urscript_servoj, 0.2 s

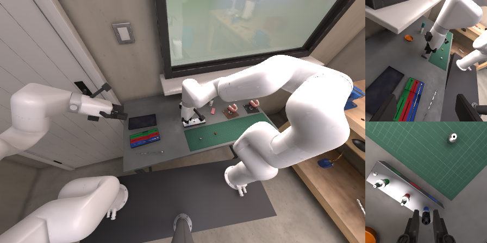R joints -72 3 104 136 -5 45 170, 420 -113 64, 0 0 -100, -71 71 0, 23. L joints 3 -40 -12 148 46 75 -74, 361 212 260, 12 -78 -62, -83 -42 36, 89. Camera -31 -11 694, 57 -8 -82, -15 -99 0
servoj([-1.2617, 0.0579, 1.8093, 2.3722, -0.0830, 0.7858, 2.9655]) # right
rq_move(189) # right
servoj([0.0604, -0.6949, -0.2167, 2.5860, 0.8007, 1.3003, -1.2971]) # left
rq_move(0) # left

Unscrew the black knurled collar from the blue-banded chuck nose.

servoj([-1.2635, 0.0449, 1.8081, 2.3732, -0.0610, 0.7847, 3.0336]) # right
